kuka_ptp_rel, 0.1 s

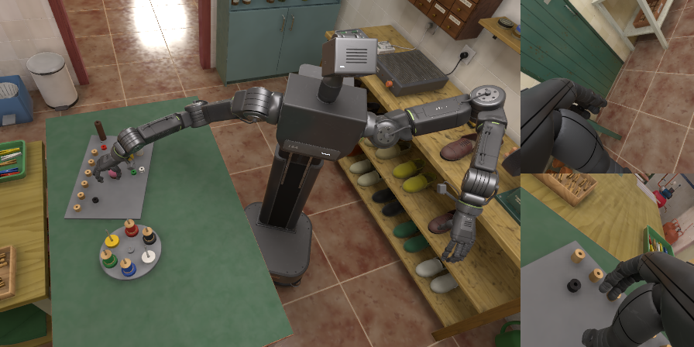R joints -29 45 51 95 30 -69 38, 287 -694 107, 5 -4 -100, 41 -91 5, 42, tips 13 12 104, 20 66 105, 6 67 106, -8 34 55, -18 33 50. L joints 32 122 -31 126 101 -43 23, 393 410 333, 0 0 -100, -100 0 0, 81, tips 13 10 103, 18 -89 104, 3 -90 105, -11 -90 102, -24 -88 86. Torso joints 815. Base. Camera 920 -145 1156, -61 -1 -79, -18 98 12

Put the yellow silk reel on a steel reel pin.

R: PTP_REL {A1 -1.79, A2 -2.00, A3 2.38, A4 0.64, A5 -0.26, A6 -0.43, A7 0.33}
R: GRIP(41.8)
L: PTP_REL {A1 -0.02, A2 -0.01, A3 -0.06, A4 0.02, A5 -0.08, A6 0.07, A7 0.04}
